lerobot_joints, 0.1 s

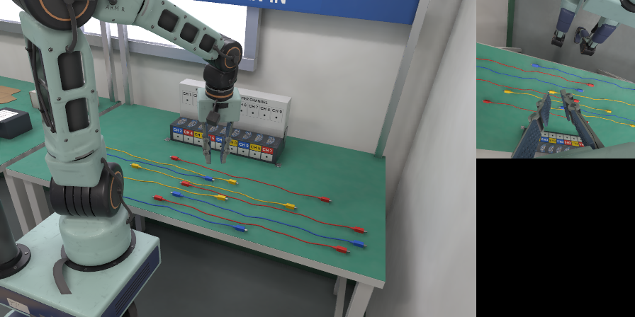R joints -19 -12 -45 127 -1 56 -54, 335 -136 216, 16 8 -98, -49 87 -1, 26. Torso joints 291. Base. Camera -407 -434 674, 82 26 -50, 34 -94 6
{"j1.pos": -19.1, "j2.pos": -12.5, "j3.pos": -44.6, "j4.pos": 126.6, "j5.pos": -0.7, "j6.pos": 56.2, "j7.pos": -54.4, "grip.pos": 19, "t1.pos": 290.9, "forward.pos": 0.0, "left.pos": 0.0, "turn_left.pos": 0.0}

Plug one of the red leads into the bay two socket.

{"j1.pos": -24.3, "j2.pos": -8.0, "j3.pos": -46.3, "j4.pos": 125.6, "j5.pos": 7.6, "j6.pos": 52.8, "j7.pos": -63.9, "grip.pos": 19, "t1.pos": 290.9, "forward.pos": -0.2, "left.pos": 0.0, "turn_left.pos": 0.0}
